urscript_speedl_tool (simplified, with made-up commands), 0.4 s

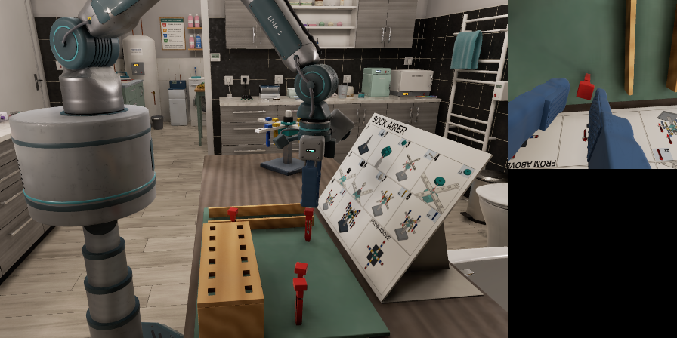R 126 302 720, 0 100 0, 25 0 97, 27. Base. Camera 413, 0 31 95, 100 1 0

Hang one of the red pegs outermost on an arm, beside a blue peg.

speedl(in_tool([0.002, 0.003, -0.001, 0.00, 0.00, 0.00]), a=5)
rq_move(179)
set_base([0.000, 0.000, 0.000])
